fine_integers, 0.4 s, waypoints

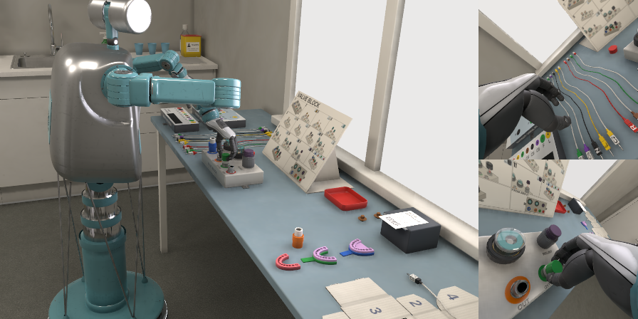R 439 -134 91, 0 0 -100, 49 -87 1, 22, tips 15 28 124, 24 65 125, 6 65 125. L 453 308 165, 0 0 -100, -100 0 0, 34, tips 15 -22 124, 24 -72 125, 6 -71 125. Base. Camera -140 -1689 716, 35 86 -36, 93 -36 3
43918,-13448,9103,30344,7955,56,2236,1509,2769,12441,2383,6515,12528,644,6496,12529,45264,30815,16491,22227,-22186,36,3398,1462,-2232,12409,2383,-7158,12505,634,-7102,12483,0,0,0

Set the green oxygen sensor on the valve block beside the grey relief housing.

43907,-13470,8999,30161,8733,-74,2595,1528,2636,12445,2387,6778,12538,654,6750,12509,45264,30803,16483,22137,-22298,29,3406,1467,-2179,12397,2380,-7165,12502,587,-7053,12463,54,48,7
